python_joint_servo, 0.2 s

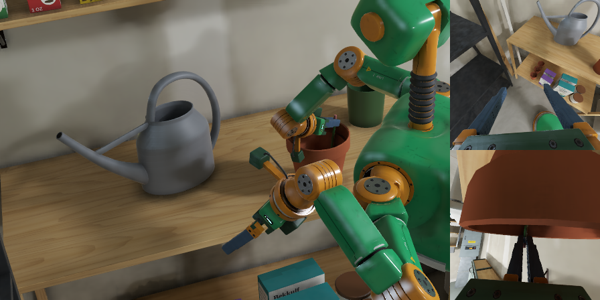R joints 98 27 -139 77 -107 103 -29, 375 -388 161, -14 -89 -43, 99 -17 2, 7. L joints 96 124 -46 144 -60 78 20, 267 271 327, 66 -15 -73, -15 -99 7, 80. Torso joints 880. Camera -239 1122 1110, 45 -72 -53, -87 -48 -9
right.servo_j([1.704, 0.474, -2.421, 1.351, -1.865, 1.790, -0.510])
right.gripper.move(0.007)
left.servo_j([1.681, 2.167, -0.804, 2.508, -1.056, 1.367, 0.356])
left.gripper.move(0.080)
torso.move(0.880)

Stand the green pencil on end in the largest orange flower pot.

right.servo_j([1.702, 0.472, -2.421, 1.348, -1.865, 1.790, -0.511])
right.gripper.move(0.022)
